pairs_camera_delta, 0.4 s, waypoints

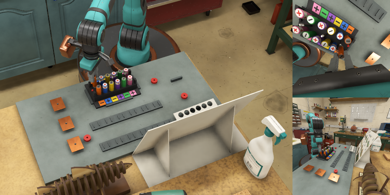R -204 -80 1760, -5 64 77, -38 70 -60, 18. Base. Camera 1411, 5 -64 -77

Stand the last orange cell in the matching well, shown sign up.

position x=+4 y=+9 z=+8 rotation rx=+0.0 ry=-6.0 rz=-7.5 grip=-2 | base forward=+0 left=+0 turn_left=+0.0
